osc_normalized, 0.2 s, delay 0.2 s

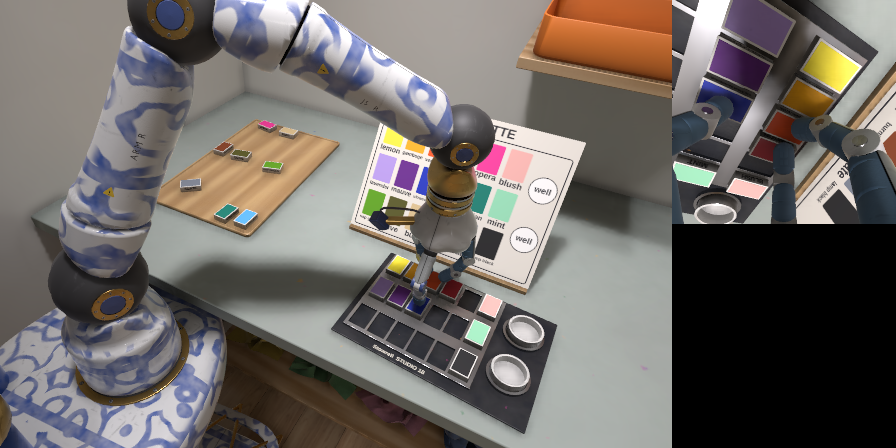R 315 -387 39, 10 -3 -99, 98 -19 10, 39, tips 0 -52 146, 13 8 147, -13 7 147. Base. Camera -199 -407 540, 72 26 -64, 37 -93 4

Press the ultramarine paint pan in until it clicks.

[0.001, -0.001, -0.010, 0.000, 0.000, 0.000, 0.44, 0.000, -0.005, 0.007, 0.000, 0.000, 0.000, 0.000, 0.000, 0.000, 0.000, 0.000, 0.000]
